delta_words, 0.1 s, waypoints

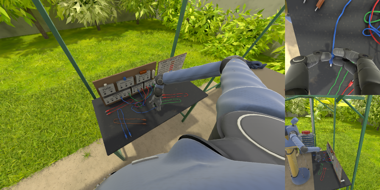R 133 842 554, 0 100 0, -43 0 90, 3, tips 0 -15 159, 15 10 160, -15 11 161. Base. Head -23 49. Camera 909, 0 76 66, 100 0 0

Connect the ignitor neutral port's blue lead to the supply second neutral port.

R left 80 up 29 away 1 tipnear 1 ccw 21 tipright 1 close 3t500507496i500495497m500493496 B500500500 E503500
